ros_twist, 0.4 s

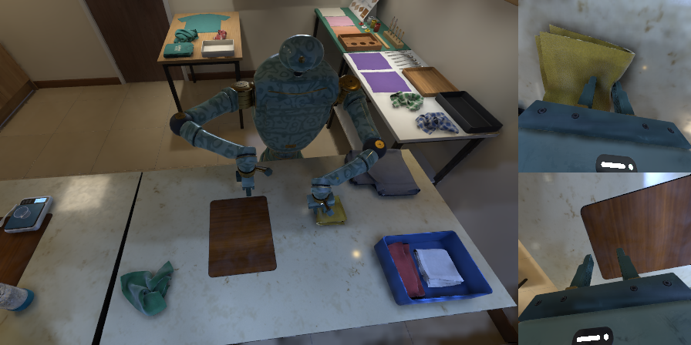R 460 -243 150, 0 0 -100, 100 1 0, 43. L 526 79 21, 1 17 -98, -3 -98 -17, 30. Base. Camera 1018 -240 981, -61 5 -79, 9 100 -1

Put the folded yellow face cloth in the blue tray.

right_twist: {linear: {x: 0.000, y: 0.000, z: 0.000}, angular: {x: 0.00, y: 0.00, z: 0.00}}
right_gripper: {position: 0.043}
left_twist: {linear: {x: -0.001, y: 0.011, z: 0.002}, angular: {x: 0.00, y: 0.00, z: -0.01}}
left_gripper: {position: 0.017}
cmd_vel: {linear: {x: 0.000, y: 0.000}, angular: {z: 0.000}}
